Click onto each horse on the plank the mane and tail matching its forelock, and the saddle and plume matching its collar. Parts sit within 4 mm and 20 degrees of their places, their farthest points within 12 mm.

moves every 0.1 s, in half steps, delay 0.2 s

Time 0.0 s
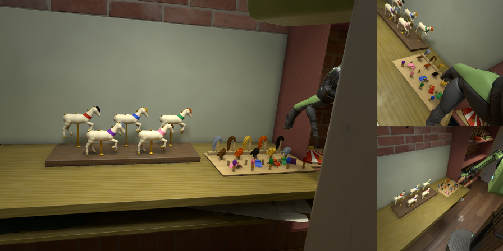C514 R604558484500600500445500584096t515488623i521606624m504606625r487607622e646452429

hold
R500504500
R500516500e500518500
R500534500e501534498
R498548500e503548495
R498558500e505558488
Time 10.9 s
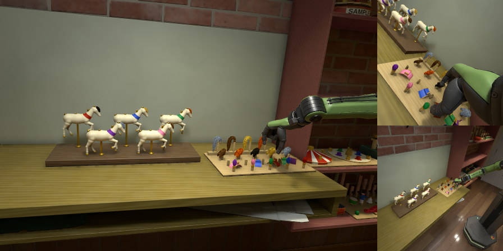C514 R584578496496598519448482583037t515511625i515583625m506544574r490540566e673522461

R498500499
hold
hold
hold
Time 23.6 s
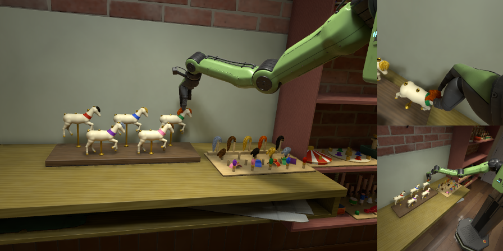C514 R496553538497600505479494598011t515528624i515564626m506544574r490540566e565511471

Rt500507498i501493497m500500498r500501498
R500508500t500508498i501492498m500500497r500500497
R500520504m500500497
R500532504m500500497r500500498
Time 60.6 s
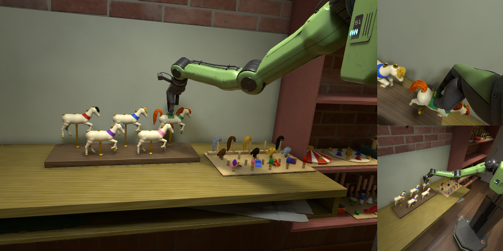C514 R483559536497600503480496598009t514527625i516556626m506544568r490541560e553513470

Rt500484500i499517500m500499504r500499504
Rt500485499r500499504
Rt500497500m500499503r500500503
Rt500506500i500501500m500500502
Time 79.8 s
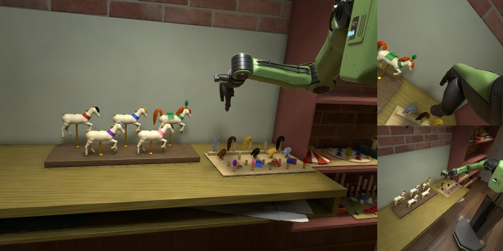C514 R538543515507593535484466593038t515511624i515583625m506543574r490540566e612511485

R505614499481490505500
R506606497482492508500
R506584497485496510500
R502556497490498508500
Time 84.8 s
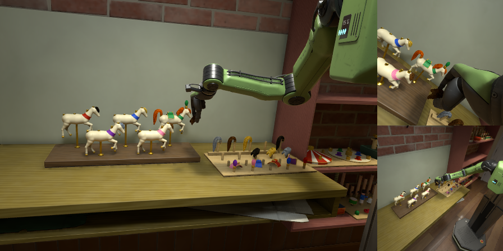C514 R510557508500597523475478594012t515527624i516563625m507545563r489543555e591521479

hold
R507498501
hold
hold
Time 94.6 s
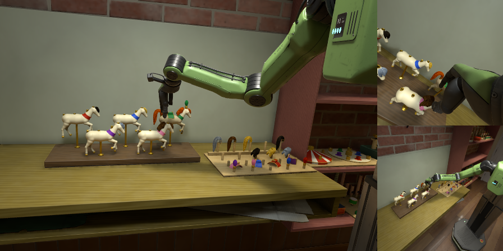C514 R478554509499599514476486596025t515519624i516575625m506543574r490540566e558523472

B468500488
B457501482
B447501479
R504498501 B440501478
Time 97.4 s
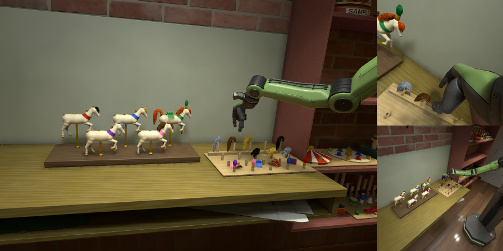C514 R556570531502600508480492598025t515519624i516575625m506543574r490540566e627522468

R499500502
hold
hold
hold
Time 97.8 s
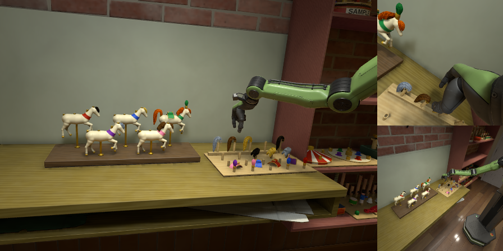C514 R556571532502600508480492598025t515519624i516575625m506543574r490540566e626522468

R500518500500496500500t500504500i500497500
R499538502499492502500i500496500
R499552502t500504500
R499550502496496502500t499503500i499496500
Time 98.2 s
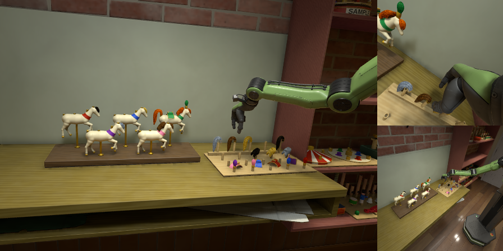C514 R556573532501600508478492597023t515521624i516574625m506543574r490540566e626522467

R498540499t499503500i499496500
R500524500499498502500t500503500i500496500
R500510500t500503500i500495500
Rt500503500i500495500
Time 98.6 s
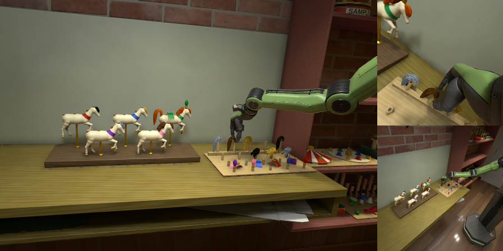C514 R556583532500600506475494597017t515525624i515569625m506543574r490540566e624523465

Rt500503500i500495500
R500500500t500504500i500495500
Ri500495500
Rt500504500i500495500
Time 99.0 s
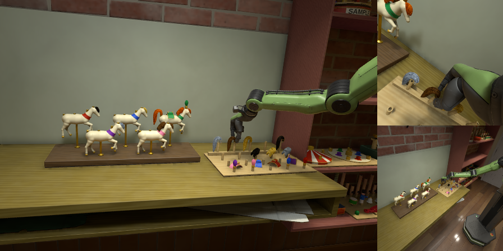C514 R556583532499600506475494597011t515528624i515564625m506543574r490540566e624524465

Rt500504500i501495500
Rt500504500i501495500
Rt500504500i501495500
Rt500501500i500498499
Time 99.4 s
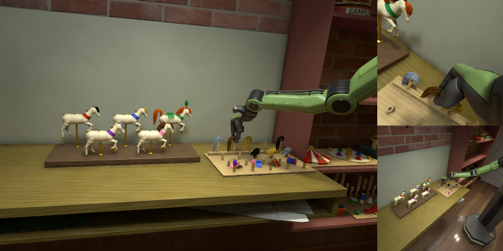C514 R556583532499600506475494597004t515532624i516558626m506543574r490540566e624524465

R500492500t501505499i501494498m500500499
R500482500501502498500t501509497i501491496m500500497r500500497
R501470498t501512496i502489496
R499460497504502498500m500500497r500500497
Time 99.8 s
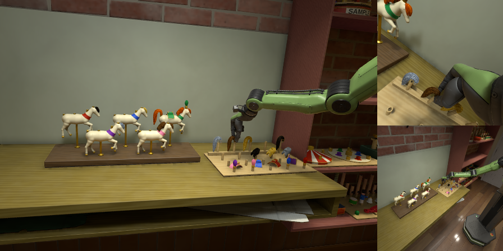C514 R556583532499600506475494597002t515533625i516556626m506544574r490540566e624524465

R504442491505502496500i502489496m500500497r500500497
R510424481508504496500t501511497m500500497
R521422464508504496500m500500497r500500497
R533434447508504496500
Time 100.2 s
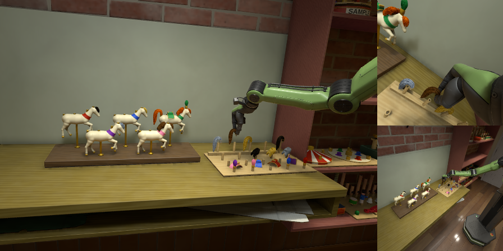C514 R556572531502600509477491597000t515534624i517555625m506544570r490540561e627523467

R532452444505504496500m500500497r500501497
R525466454504502498500
R515482474m500500497r500501498
R504494491
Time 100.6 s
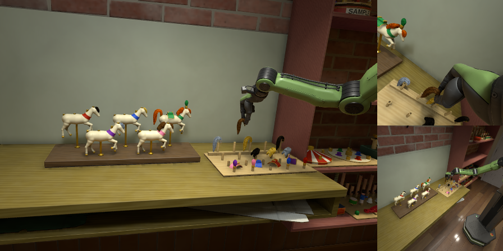C514 R563559521504599514479487597000t515534624i517555625m506544566r490541558e636524469

Rm500501498r500501499
hold
hold
Rm500500499r499501499 B506500505
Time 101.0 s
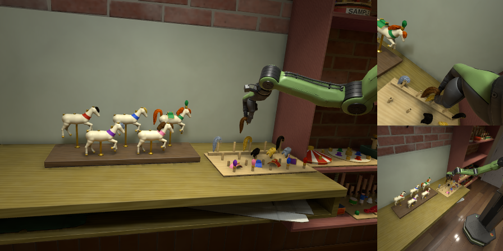C514 R564558519505599515479486597000t515534624i517555625m506545564r490542557e639524470

B517500516
B532501530
R488504499 B544502543
B554503552
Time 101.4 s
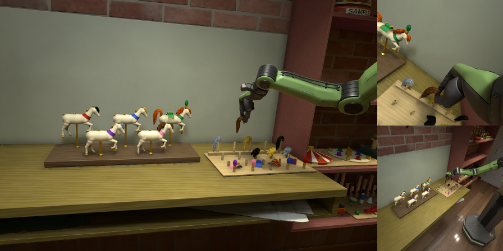C514 R557557517504599515477486596001t515534624i517555625m506545563r489543556e634524470

B561503556
B564503557
B562503557
B557503554
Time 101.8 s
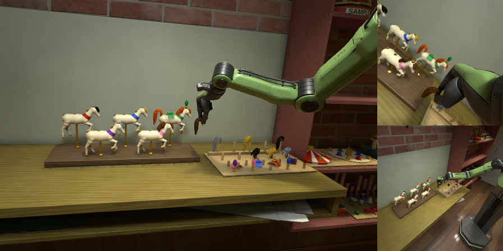C514 R510558502502599515463487592001t515534624i517555625m506545563r489543555e598524467

B549503546
B539502534
B525501521
R508496501 B511501508
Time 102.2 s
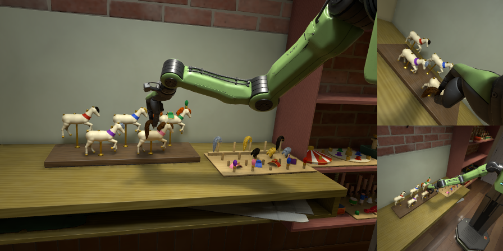C514 R468558480500599515449487585001t515534624i517555625m506545563r489543555e559524458

R510498503
hold
hold
R496500498
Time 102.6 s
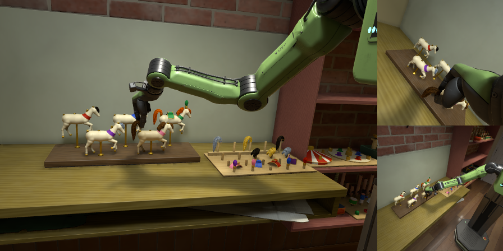C514 R462558476499599516447487584001t515534624i517555625m506545563r489543555e549524455

hold
hold
hold
R499490518500508500500 B500500500
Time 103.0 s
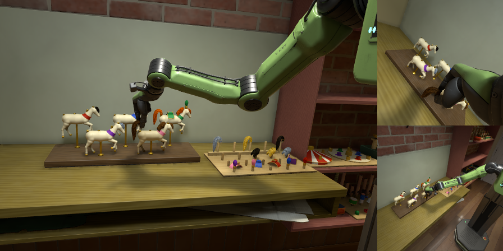C514 R462558476499599516447486584001t515534624i517555625m506545563r489543555e549524455

R493482538501516502500
R487474560500524503500
R486472575498530504500t502511496
R487478587496532505500
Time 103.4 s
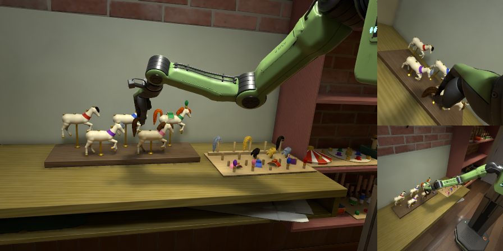C514 R461556481500599516454486587001t515534624i517555625m506545563r489543555e547523456

R489494586493530508500
R492524570493524508500
R495548551493516508500
R499554526494506505500
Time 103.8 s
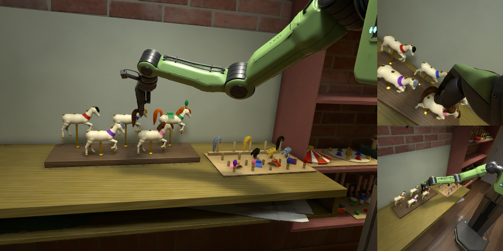C514 R458553499499599512475489596000t516535624i516555625m506545563r489543555e539516457

R500542510
R501530502500498503500
R502522499
R502518499500498500500
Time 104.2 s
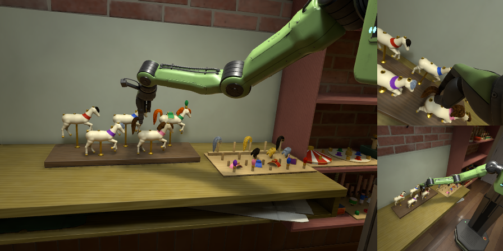C514 R457563504497600508479492597001t516534624i516555625m506545563r489543555e536515455

R500514500500498500500
R500514500500498500500
R502514499500498500500
R502514499
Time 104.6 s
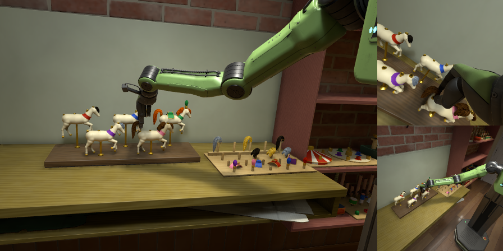C514 R457567504496600507478492597001t516534624i516555625m506545563r489543555e537516455

R502514499500498500500
hold
hold
R502502499
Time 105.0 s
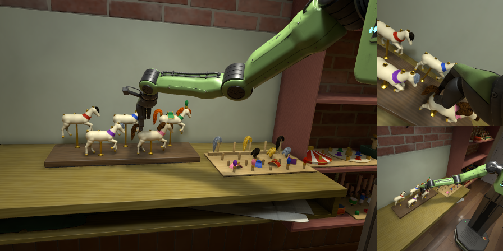C514 R457569504496600507476492597001t517535624i516556625m506545563r489543555e537516454

hold
Rt500508498i501491497
Rt500503499i500497499
Rt500499500i500501500
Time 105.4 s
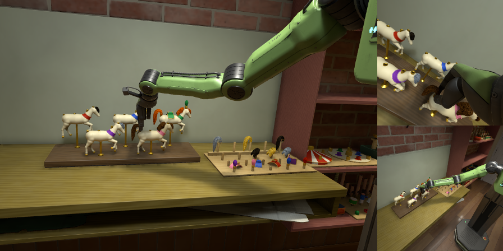C514 R457569504496600507476492597001t517535624i516556625m506545563r489543555e537516454

Rt500498500i500502500
Rt500497500i500503500
Rt500496500i500504500
Rt500497500
